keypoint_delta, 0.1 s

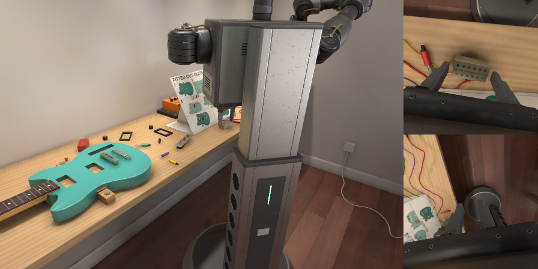R 463 250 1377, 0 100 0, 82 0 -57, 28. L 142 522 1286, 0 100 0, -72 -1 -70, 82. Base. Camera 560, 1 43 90, 100 -3 0

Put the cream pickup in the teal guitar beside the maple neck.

R500500500 L500508500500500500500500500 B500500500
